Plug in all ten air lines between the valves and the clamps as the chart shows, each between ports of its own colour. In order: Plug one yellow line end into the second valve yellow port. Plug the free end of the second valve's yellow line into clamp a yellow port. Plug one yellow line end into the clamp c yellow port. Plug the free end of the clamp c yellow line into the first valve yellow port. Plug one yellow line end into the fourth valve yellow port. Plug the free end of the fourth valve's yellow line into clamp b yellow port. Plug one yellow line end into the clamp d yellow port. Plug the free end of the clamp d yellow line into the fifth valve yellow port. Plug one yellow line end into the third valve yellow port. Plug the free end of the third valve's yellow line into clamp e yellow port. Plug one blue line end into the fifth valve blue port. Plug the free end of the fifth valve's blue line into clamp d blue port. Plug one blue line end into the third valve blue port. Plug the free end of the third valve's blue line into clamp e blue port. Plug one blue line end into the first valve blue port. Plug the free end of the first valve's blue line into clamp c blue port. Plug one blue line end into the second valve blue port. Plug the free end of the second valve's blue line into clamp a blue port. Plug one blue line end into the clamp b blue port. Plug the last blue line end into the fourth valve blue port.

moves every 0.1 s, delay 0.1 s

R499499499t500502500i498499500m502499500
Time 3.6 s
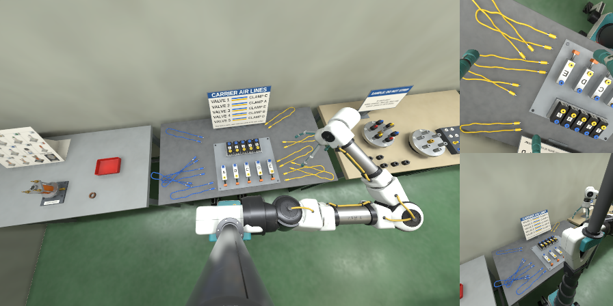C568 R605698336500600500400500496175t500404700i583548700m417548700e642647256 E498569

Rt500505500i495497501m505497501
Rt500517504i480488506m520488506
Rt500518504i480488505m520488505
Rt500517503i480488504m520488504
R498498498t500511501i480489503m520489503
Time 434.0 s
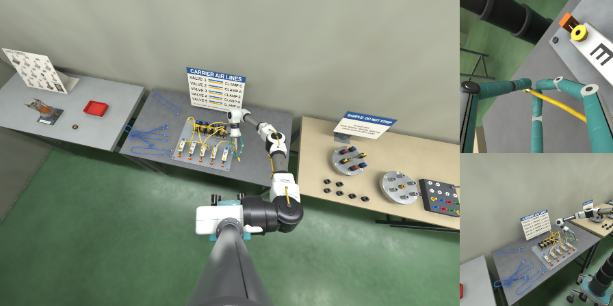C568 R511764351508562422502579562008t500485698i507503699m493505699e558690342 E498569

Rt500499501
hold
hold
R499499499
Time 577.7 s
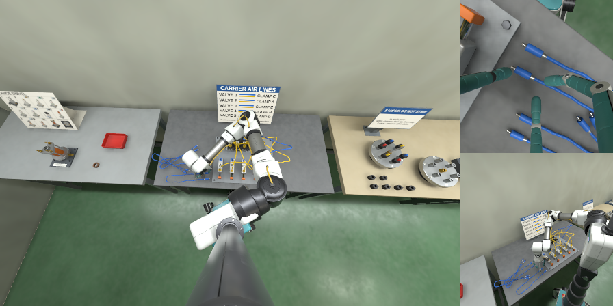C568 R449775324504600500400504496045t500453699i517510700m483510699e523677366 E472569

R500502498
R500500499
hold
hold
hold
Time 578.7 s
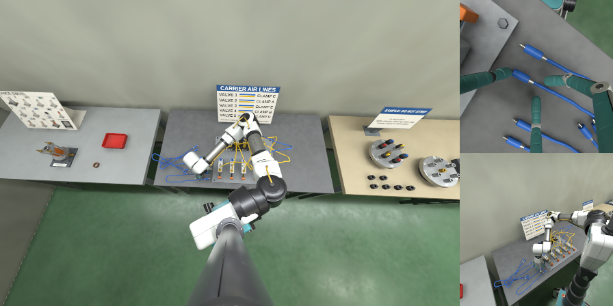C568 R449778323503600500400503493045t500453699i517510700m483510699e523679365 E472569

R501505498501499500500
hold
hold
R499501499500500500500t500501501
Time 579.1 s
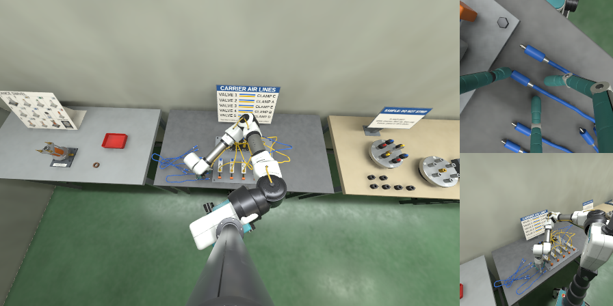C568 R449780323504600501400504492045t500453699i517510700m483510699e522680365 E472569

Rt500502501
hold
Rt500504500
hold
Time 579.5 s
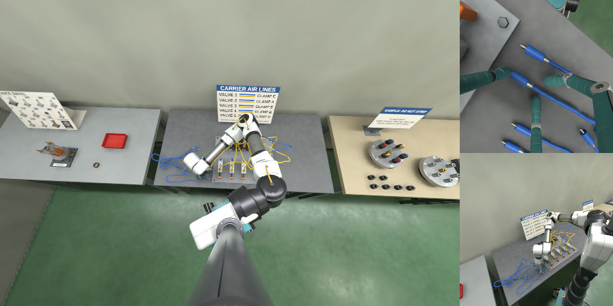C568 R449780323504600500400504492045t500452700i517510700m483510699e522680365 E472569

R500500499t500505499
hold
Rt500503499
Rt500500499
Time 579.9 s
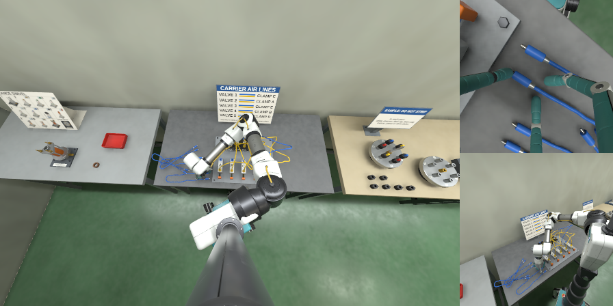C568 R449780324504600501400504492043t500456699i517510700m483510699e522680365 E472569

Rt500498500
Rt500496501
Rt500495502
hold
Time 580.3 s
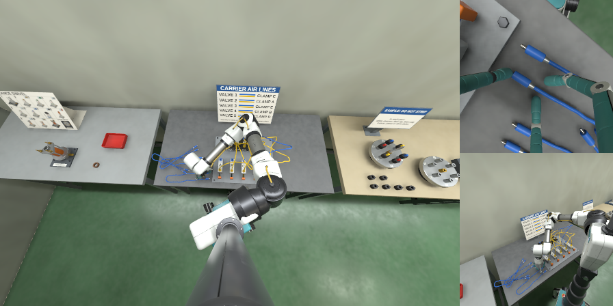C568 R449780323504600500400504492045t500453699i517510700m483510699e523680365 E472569

hold
Ri495497501m506497501
Rt500506499m505498501
Rt500508499i494497501m506497501
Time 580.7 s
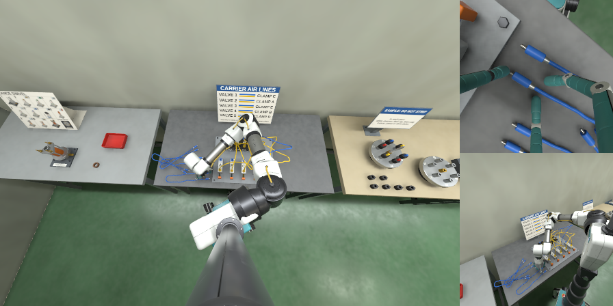C568 R449780323504600500400504492046t500449700i516509700m484509700e523680365 E472569

Rt500508498i493496499m507496499
Rt500501500i493496499m507496499
Rt500497500
Rt500494501i495498499m506497499
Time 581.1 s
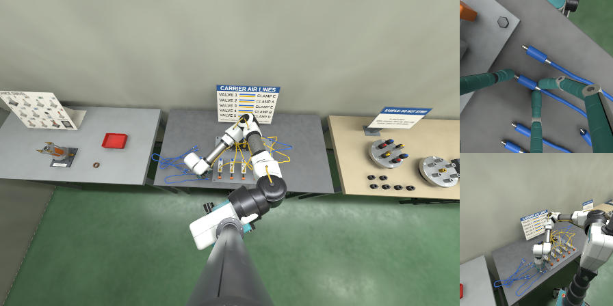C568 R449780323503600500400503492029t500456699i509504700m491505700e523680365 E472569

Ri492497498m509496498
Rt500499501i490497497m510496497
Rt500501500i487498496m512496496
Ri487500496m512498496
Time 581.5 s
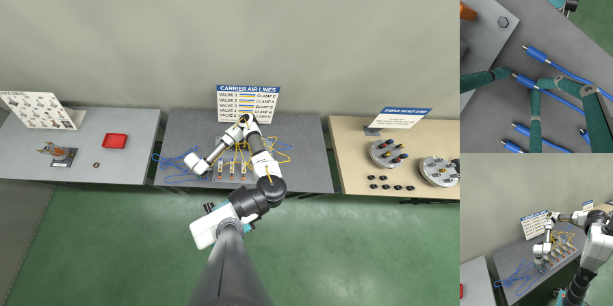C568 R449780323503600500400503492030t500452700i508502701m492503701e523680365 E472569

Ri486502496m512500496
hold
Ri505503499m495503499
Ri505501499m495501499
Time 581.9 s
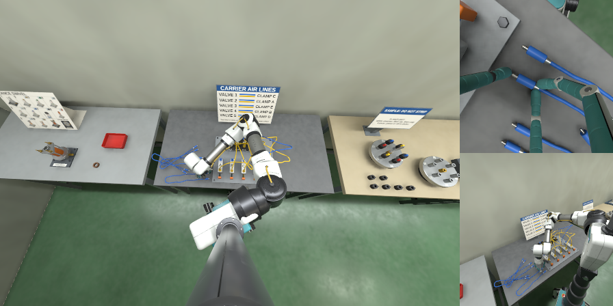C568 R449780323503600500400503492030t500453700i507504701m492504701e523680365 E472569

Ri506500499m494501499
Ri507503500m493503500
Ri506505500m495505500
hold
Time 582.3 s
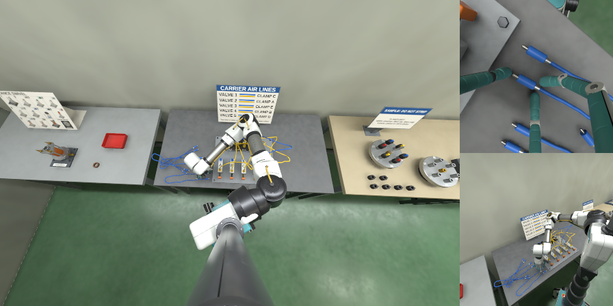C568 R449780323503600500400503492041t500453700i515506699m484507699e523680365 E472569

Ri501502500
Ri500501500
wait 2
R497495498
R495490498
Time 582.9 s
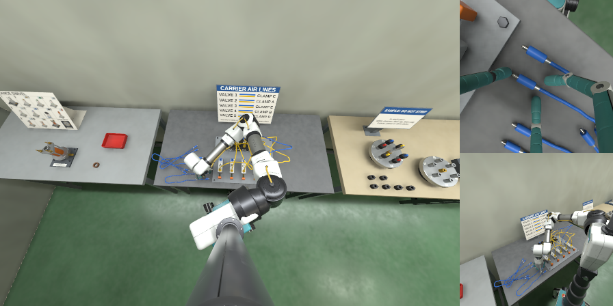C568 R449780323503600500400503492046t500453700i518510700m482510700e523680365 E472569

R493487498
R493486498
R495490498
hold
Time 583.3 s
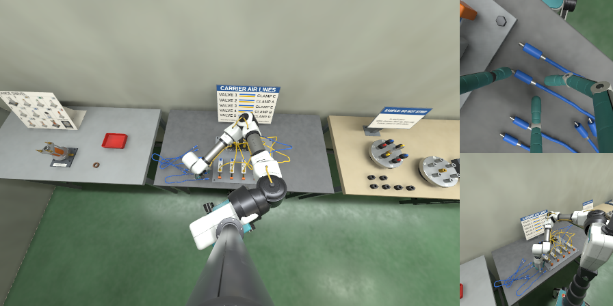C568 R447777323503600500400503492046t500453700i518510700m482510700e521679365 E472569

hold
hold
R499503499500501500500
R499507499
R499509499e500503499
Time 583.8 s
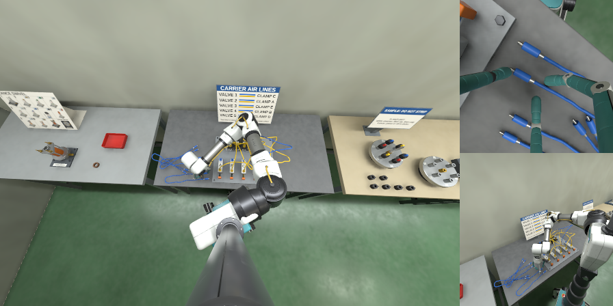C568 R447776323503600500400503493046t500453700i518510700m482510700e521678365 E472569

R499509499500501500500e500503499
R499507499e501502500
R500506499
R501503499
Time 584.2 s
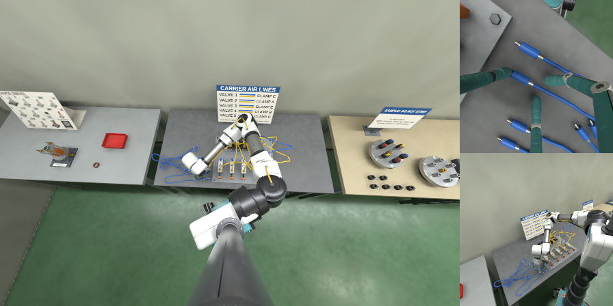C568 R447780323504600500400504494046t500452700i518510700m482510700e520679365 E472569

Rt500501500
Rt500502500
Rt500503500
Rt500503499
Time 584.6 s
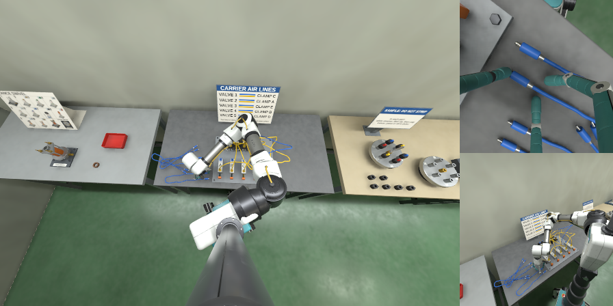C568 R447780323504600500400504494045t500453700i518510700m482510700e520680365 E472569

Rt500503499
Ri495498501m505497501
Rt500501501
Rt500500502i494497501m506497501
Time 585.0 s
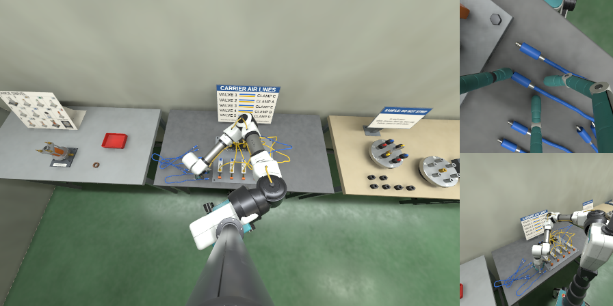C568 R447780323504600500400504494039t500454699i514508700m486508700e520680365 E472569

Rt500499502i493496499m507496499
Rt500498501i493496499m507496499
Ri495497499
Rt500500499
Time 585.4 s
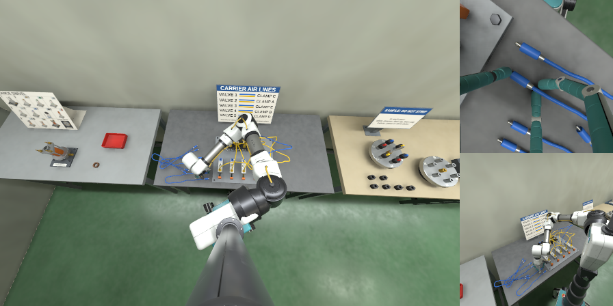C568 R447780323504600500400504494030t500452701i507504700m493504700e520680365 E472569

Rt500501498
Rt500500498
Rt500501498
hold
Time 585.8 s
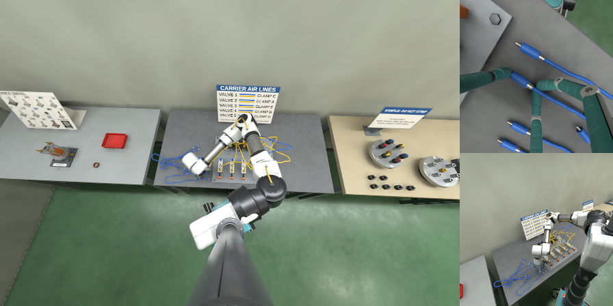C568 R447780323504600500400504494028t500452699i506504700m494503700e520680365 E472569

Rt500502501
Rt500502503
Rt500503503
hold
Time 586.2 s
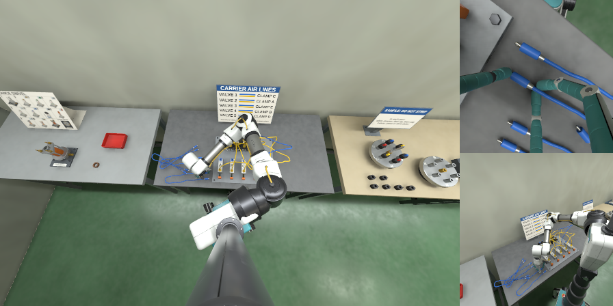C568 R447780323504600500400504494028t500453700i506504700m494503700e520680365 E472569

R498500499500500498500
R498499499500500495500t500501499
R496499499500500490500t500500498
R496498499501500485500t500497498
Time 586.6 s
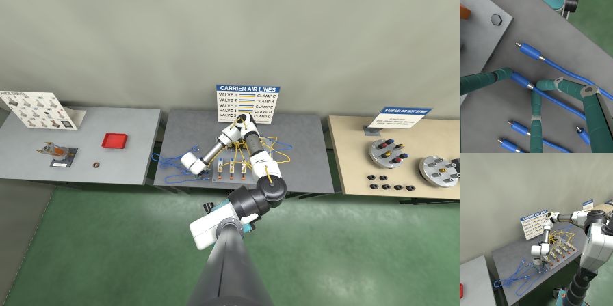C568 R447780323509600500401509494027t500454700i506504700m494504700e517679364 E472569

R495498498501500481500t500497498
R495498498502499479500t500498499
R495499498502500477500t500501501
R495499498502500476500
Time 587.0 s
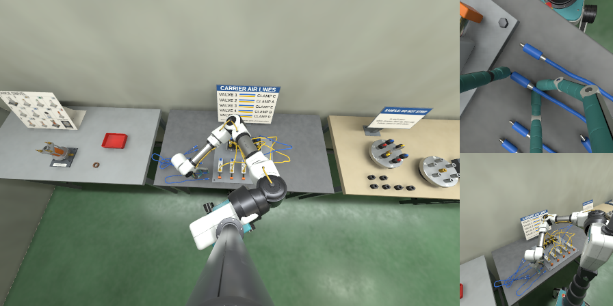C568 R447780323532595502406532494029t500451698i506503700m494503700e501678359 E472569

R494500498502500476500
R494501498501499476500t500501500
R494501498501499477500
R494502498502500477500
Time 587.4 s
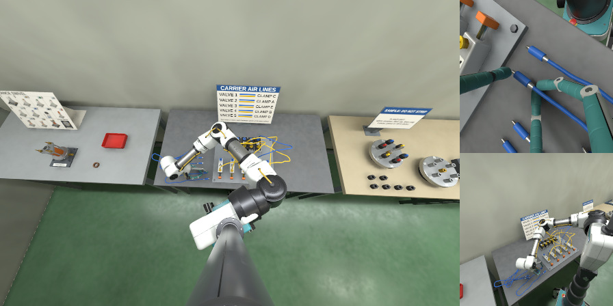C568 R447779323558582503419558494028t500453699i506503700m494503700e484681349 E472569

R495502498502500479500
R495502498502500481500
R497501498501499485500
R498500499501499489500
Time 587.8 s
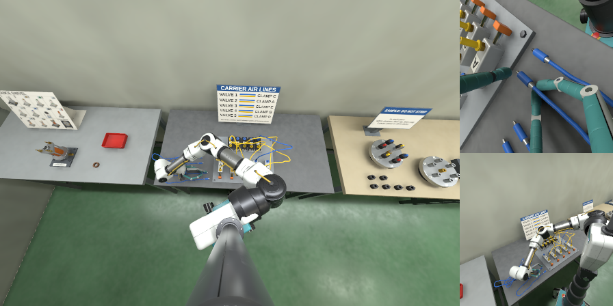C568 R447779323575566504434575496028t500453699i506503700m494503700e472687335 E472569

R499500499
hold
hold
hold
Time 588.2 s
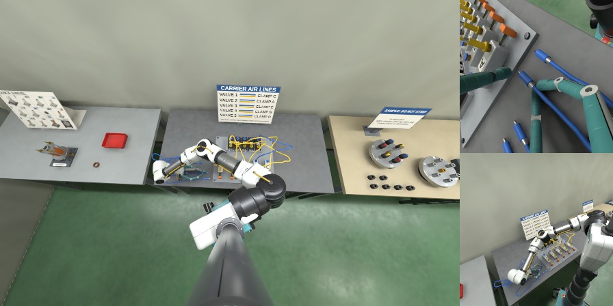C568 R447779324579562504438579495028t500453699i506503700m494503700e470689332 E472569

hold
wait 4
Rt500508501
Rt500505502
Rt500505502
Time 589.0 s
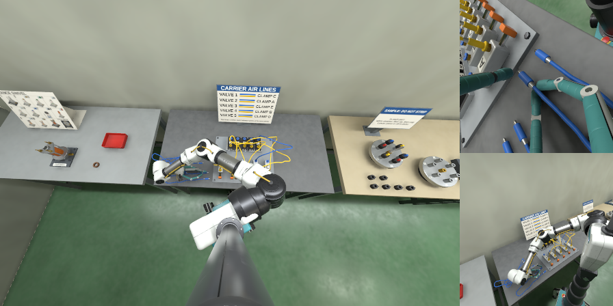C568 R447779324578562505438579495024t500459700i506503700m494503700e470689332 E472569

Rt500507501
Rt500509500
Rt500509500
Rt500509500
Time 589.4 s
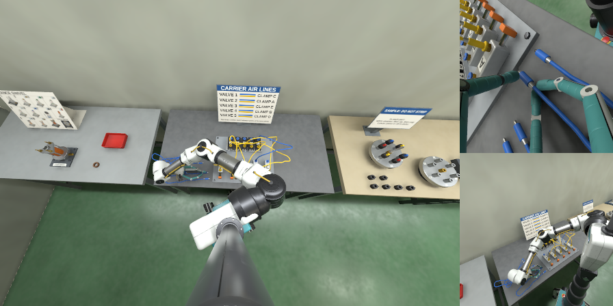C568 R447779324578562505438579495018t500468701i506503700m494503700e470689332 E472569

Rt500508500
Rt500509500
Rt500509499
Rt500509499
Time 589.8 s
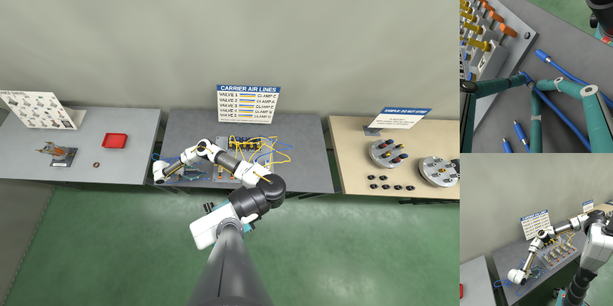C568 R447779324578562505438579495010t500479701i506503700m494503700e470689332 E472569

Rt500510498
Rt500509498m502499499
Rt500509498i499498499m502498498
R501497499t500508499i498497499m503497498
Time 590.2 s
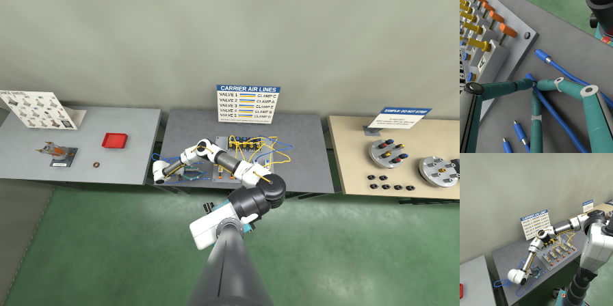C568 R447779324578562505438579495005t500488700i506504700m494504700e470689332 E472569

R501495499t500508499m503496498
R500493499t500508499i497495499m504494498
R500493499t500509498i496493498m504492498e498494501
R500494499
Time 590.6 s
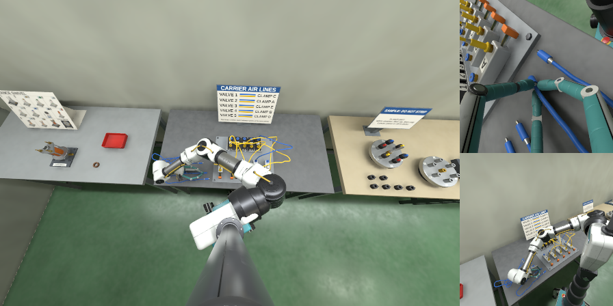C568 R447778324578562504438579495004t500490701i506505700m494505700e470688333 E472569

hold
hold
hold
Rt500506498i496497498m504497498
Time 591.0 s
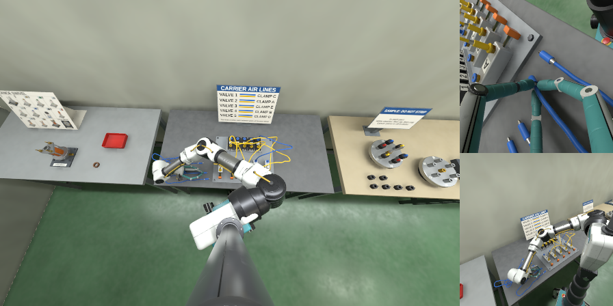C568 R447777324578562505438579495004t500490701i506504700m494504700e470687333 E472569

R500498499t500513495i487492494m512493495
R500492499t500519492i479487490m520488490
R500486499t500521491i476485488m523486488
R500482499t500521491i477485488e498483507
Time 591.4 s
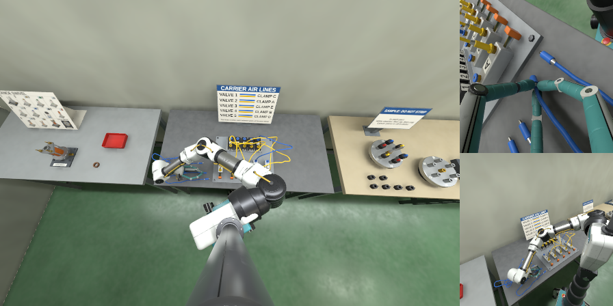C568 R447775324578562505438579495003t500491700i505505700m495505699e470686334 E472569

R500482499e494479505
R500486500e494482503
hold
hold
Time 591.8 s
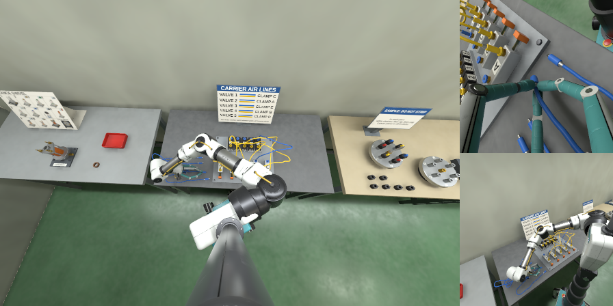C568 R447771324578562505438579496002t500491700i505505699m495505699e469680335 E472569

hold
hold
R501488500500501502500
R503476503500501504500
R505459507500502508500e514454530
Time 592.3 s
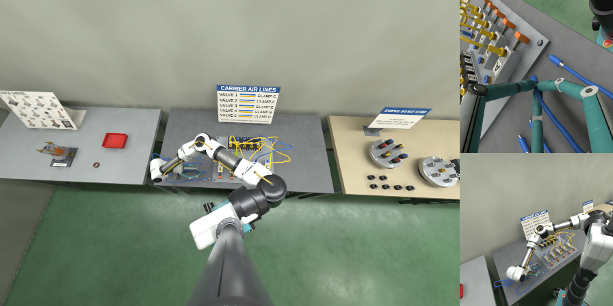C568 R447770324578562504438578496002t500491700i505505699m495505699e469679336 E472569

R507447508499502510500e519438534
R508437510499503512500e523421533
R510432511499503513500
R512432518499504514500e542432531
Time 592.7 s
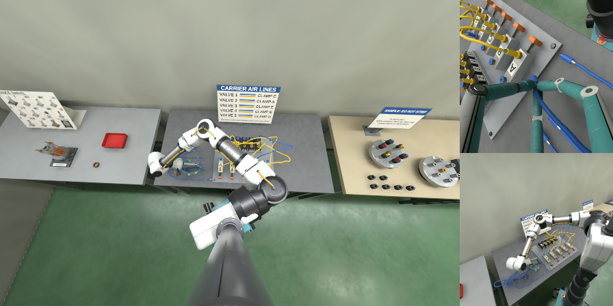C568 R449752327570572502428570497002t500491700i505505700m495505699e478653350 E472569

R514436525499504515500e553443531
R517446538499504515500e562454530
R520457548500504515500e567467528
R522472557500503515500e566478524
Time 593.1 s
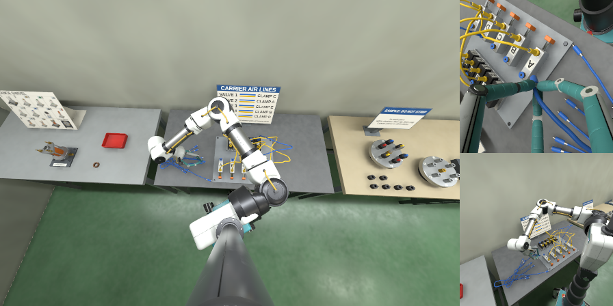C568 R452733335557582500418557499002t500491700i505505700m495505699e493638358 E472569

R523484562500503514500
R523492564500503513500
R525496563500503512500
R531497560501502512500
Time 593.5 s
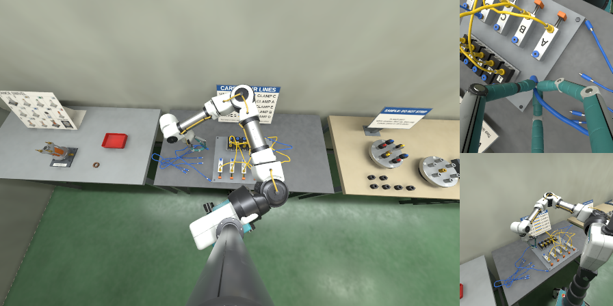C568 R459727358540592497408540503002t500492700i505505700m495505699e520632367 E472569

R538498556501502513500
R547498549502502513500
R554498543502503513500
R559498537502503513500
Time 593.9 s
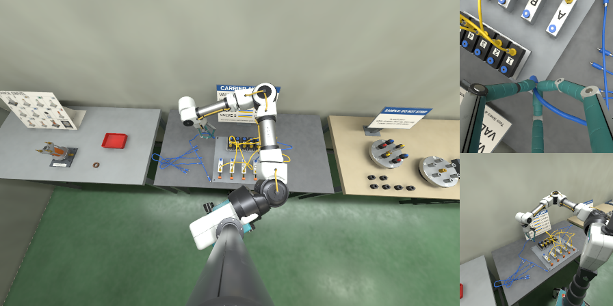C568 R470727376527596496404527505002t500492700i505505700m495505699e539634368 E472569

R562498532502503513500
R565498525502502513500
R568498517501502513500e585512469
R569498509501502513500
